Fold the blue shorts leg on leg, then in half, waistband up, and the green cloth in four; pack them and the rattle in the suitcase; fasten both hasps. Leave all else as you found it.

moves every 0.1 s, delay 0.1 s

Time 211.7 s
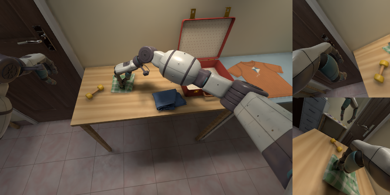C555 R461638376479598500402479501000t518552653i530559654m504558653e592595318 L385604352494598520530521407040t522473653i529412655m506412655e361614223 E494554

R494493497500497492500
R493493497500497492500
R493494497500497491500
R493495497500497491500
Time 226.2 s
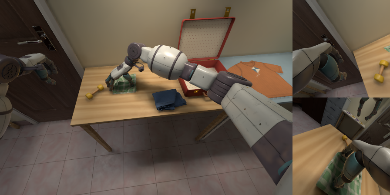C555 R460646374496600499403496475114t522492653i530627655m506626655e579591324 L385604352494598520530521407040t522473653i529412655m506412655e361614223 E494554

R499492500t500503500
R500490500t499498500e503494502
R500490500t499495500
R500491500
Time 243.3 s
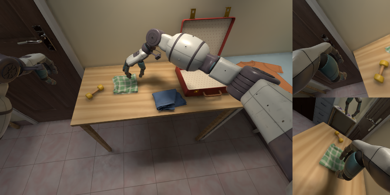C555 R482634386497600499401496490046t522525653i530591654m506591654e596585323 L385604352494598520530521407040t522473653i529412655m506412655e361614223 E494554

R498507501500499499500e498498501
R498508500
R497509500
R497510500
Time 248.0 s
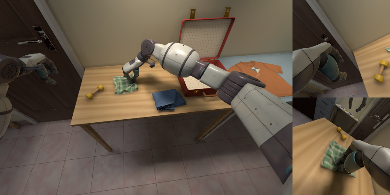C555 R475646386496600500401496488000t519547654i531559654m504560654e589590323 L385604353494598520530521407040t522473653i529412655m506412655e361614223 E494554

R499504501500500501500t507538483
R500502501500500502500
R500499500499500503500e505500498
R501496500499500504500
R501493501500500504500
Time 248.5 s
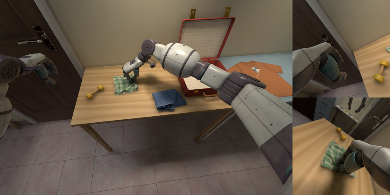C555 R475645386494600499401493488000t518547654i530560654m503560654e590590322 L385604352494598520530521407040t522473653i529412655m506412655e361614223 E494554

R501491500500500504500
R500489499499500505500
R501489500499501504500
R501489500500501503500
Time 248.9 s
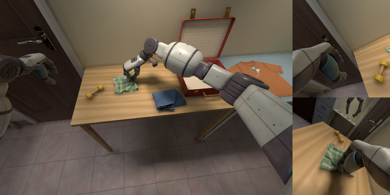C555 R475641386487599498402487488000t518547654i530560654m503560654e592591321 L385604352494598520530521407040t522473653i529412655m506412655e361614223 E494554

R502487500500501503500
R502487500
R503487500499501502500
R503488501499501502500
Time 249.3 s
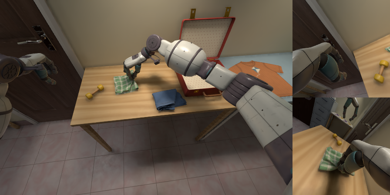C555 R476635386484599499402484490000t518547654i530560654m503560654e595590320 L385604352494598520530521407040t522473653i529412655m506412655e361614223 E494554

R504488501500501502500
R503488500500501502500
R503489500
R503491500499500502500e506495500
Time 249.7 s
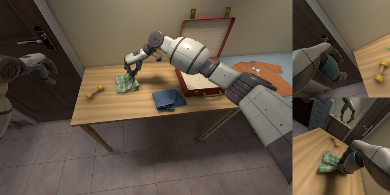C555 R477630386481598498402481491000t518547654i530560654m503560654e597589320 L385604352494598520530521407040t522473653i529412655m506412655e361614223 E494554

R503492501e506495500
R503495501500501501500e504498499
hold
hold
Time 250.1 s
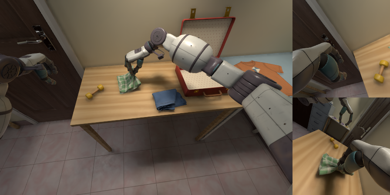C555 R478627386479598498402479492000t518547654i530560654m503560654e599588320 L385604352494598520530521407040t522473653i529412655m506412655e361614223 E494554

hold
hold
hold
hold
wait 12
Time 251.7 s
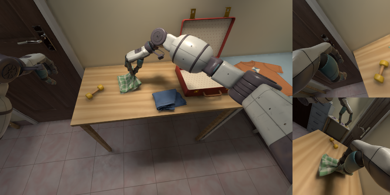C555 R478627387479598498403479492000t518547654i530560654m503560654e598588320 L385604352494598520530521407040t522473653i529412655m506412655e361614223 E494554

hold
hold
hold
hold
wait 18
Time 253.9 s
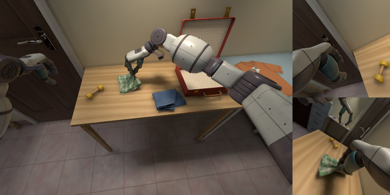C555 R478627387479598498403479492000t518547654i529560654m503560654e598588320 L385604352494598520530521407040t522473653i529412655m506412655e361614223 E494554

hold
hold
R501494500
R502487500500501499500
R503483500500502499500
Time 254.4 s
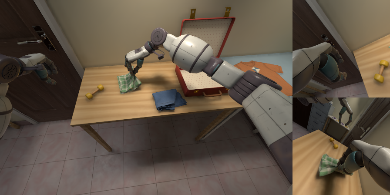C555 R479625386479598498402479493000t518547654i529560654m503560654e599587320 L385604352494598520530521407040t522473653i529412655m506412655e361614223 E494554

R504483499500502499500
R505484500500502499500
R505482501500502500500
R506481500500503500500
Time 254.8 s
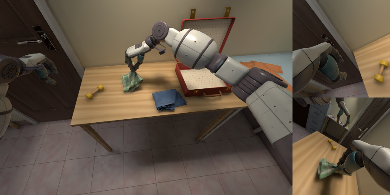C555 R480618387481598499402481495000t518547654i529560654m503560654e602583321 L385604352494598520530521407040t522473653i529412655m506412655e361614223 E494554

R507480500500503499500
R508480500499503499500
R509481501499503499500e509487501
R510482501500503499500e511487500
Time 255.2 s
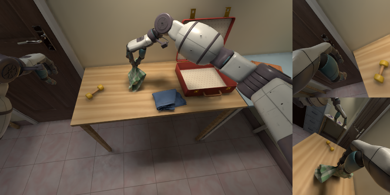C555 R484610387482598500402482500000t518547654i529560654m503560654e605579321 L385604352494598520530521407040t522473653i529412655m506412655e361614223 E494554

R510481500500503500500
R512483500500504500500
R514484501500505500500
R516485500500506500500
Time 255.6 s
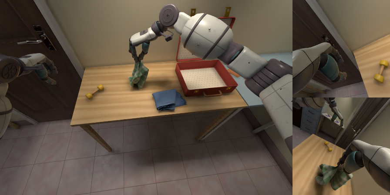C555 R489602387482598501402482505000t518548654i529560654m503560654e610575320 L385604352494598520530521407040t522473653i529412655m506412655e361614223 E494554

R519485501500508500500
R521485501500509501500
R524485501500509501500
R527486501500509500500e524489487
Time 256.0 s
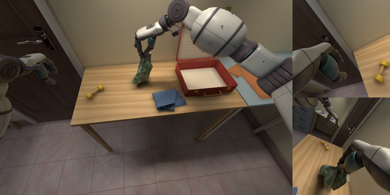C555 R497595388482598503403482517000t518548654i529560654m503560654e619572316 L385604352494598520530521407040t522473653i529412655m506412655e361614223 E494554

R529486501500509500500e525488486
R531487502500509501500e525490484
R532489502500510501500
R534489503500510501500
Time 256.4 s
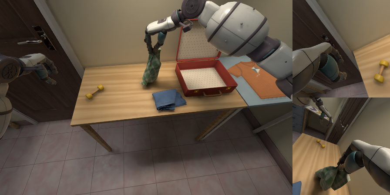C555 R510590389482598506407481530000t519548654i529560654m503560654e630568309 L385605352494598520530521407040t522473653i529412655m506412655e361614223 E494554

R534491502500510501500
R534493502500510500500
R534495502500510500500
R533496503500510501500
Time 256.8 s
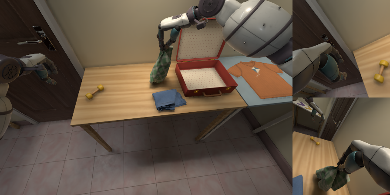C555 R524586390482598509412480544000t519548654i529560654m503560654e640565301 L385605352494598520530521407040t522473653i529412655m506412655e361614223 E494554

R532498504501511501500e521492480
R532500504501511500500e520491480
R533500504501511500500e519493479
R533500504501511501500e517495479
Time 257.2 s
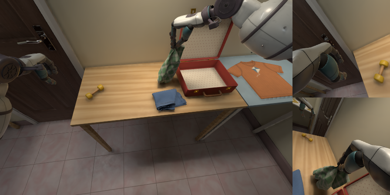C555 R539585392483598513421479557000t519548654i529560654m503560654e649562293 L385604352494598520530521407040t522473653i529412655m506412655e361614223 E494554

R533501504501511501500e516493480
R532500505501511501500
R532500506501511500500
R532501505501511500500
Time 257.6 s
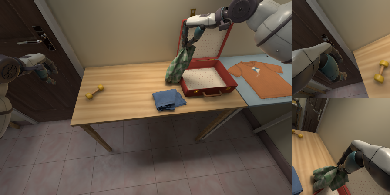C555 R553585395484597517432477569000t519548654i529560654m503560654e655559284 L385604352494598520530521407040t522473653i529412655m506412655e361614223 E494554

R531500505501511501500
R530499506502511501500
R530500506502511500500
R529501506501511500500
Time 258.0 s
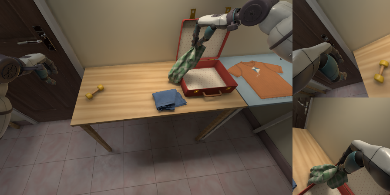C555 R566585398486597521445474579000t519548654i529560654m503560654e660557277 L385604352494598520530521407040t522473653i529412655m506412655e361614223 E494554

R528500506501510500500
R527500506501510501500
R526500506501510501500
R525501506502509500500e506493490
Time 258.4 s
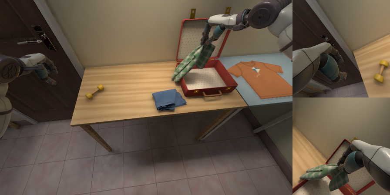C555 R580585401488596525459473587000t519548654i529560654m503560654e663556272 L385604352494598520530521407040t522473653i529412655m506412655e361614223 E494554

R523501506502508500500
R523503506502507500500
R521505507503507500500
R520507508503507500500
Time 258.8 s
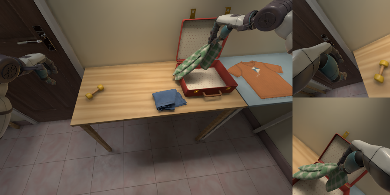C555 R589586404490596528468470590000t519548654i529560654m503560654e665554269 L385604352494598520530521407040t522473653i529412655m506412655e361614223 E494554

R519507508502506501500
R518508507502506501500
R517508507503506500500
R516508507503505500500
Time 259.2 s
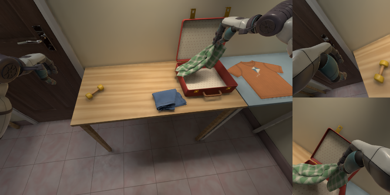C555 R597589407492594532477467591000t519548654i529560654m503560654e666554267 L385604352494598520530521407040t522473653i529412655m506412655e361614223 E494554

R515508508502505500500
R513508507502505500500
R511507507502505500500
R511507506501504500500
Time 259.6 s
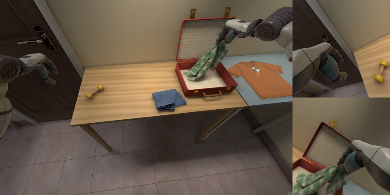C555 R603592411494593536484464592000t519548654i529560654m503560654e666556266 L385604352494598520530521407040t522473653i529412655m506412655e361614223 E494554

R510506505501503500500
R506503503501502500500
R502500501501501500500
hold
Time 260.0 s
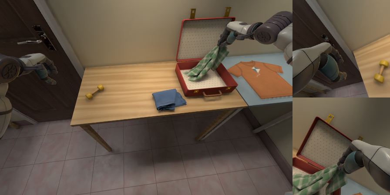C555 R606594413495593537487463592000t519548654i529560654m503560654e666556266 L385604352494598520530521407040t522473653i529412655m506412655e361614223 E494554

hold
hold
hold
hold
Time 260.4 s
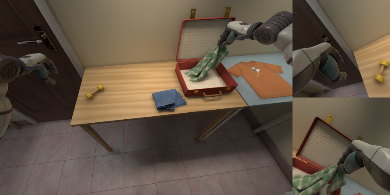C555 R606594413495593537487462592000t519548654i529560654m503560654e666556266 L385604352494598520530521407040t522473653i529412655m506412655e361614223 E494554

hold
hold
hold
hold
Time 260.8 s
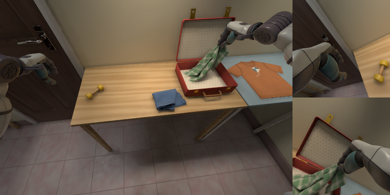C555 R606594413495593537487462592000t519548654i529560654m503560654e666556266 L385604352494598520530521407040t522473653i529412655m506412655e361614223 E494554

hold
hold
hold
hold
hold
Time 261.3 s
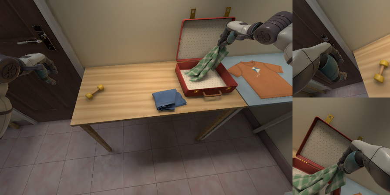C555 R606594413495593537487462592000t519548654i529560654m503560654e666556266 L385604352494598520530521407040t522473653i529412655m506412655e361614223 E494554

hold
hold
hold
hold
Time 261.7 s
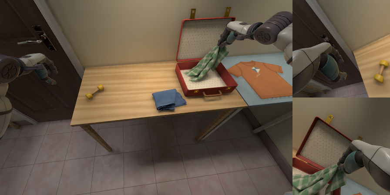C555 R606594413495593537487462592000t519548654i529560654m503560654e666556266 L385604352494598520530521407040t522473653i529412655m506412655e361614223 E494554

hold
hold
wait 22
R500493498
R500485497501499500500
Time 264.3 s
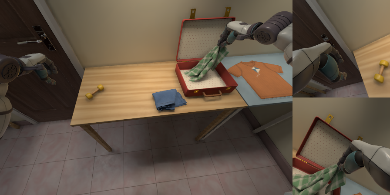C555 R606594412495593537487463592000t519548654i529560654m503560654e666556266 L385604352494598520530521407040t522473653i529412655m506412655e361614223 E494554

R499479496
R498479495501498501500
R498478494501498501500
R497477494501498500500
